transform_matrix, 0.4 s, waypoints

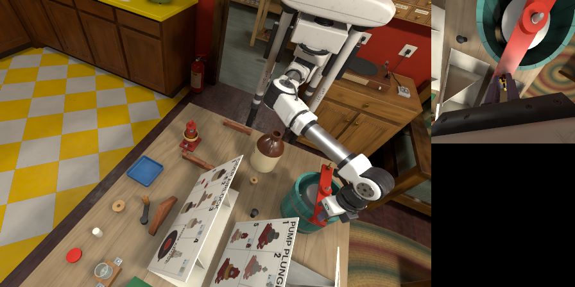R 834 192 989, 0 -1 -100, -54 84 0, 14. Base. Camera 1208 -119 1613, -62 -14 -77, -35 93 11
matrix: -0.840 -0.543 0.000 0.834 -0.543 0.840 -0.005 0.192 0.003 -0.004 -1.000 0.989; gripper: 0.014
base: 0.000 0.000 0.000

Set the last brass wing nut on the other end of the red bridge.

matrix: -0.840 -0.543 0.001 0.834 -0.543 0.840 -0.004 0.192 0.002 -0.004 -1.000 0.980; gripper: 0.000
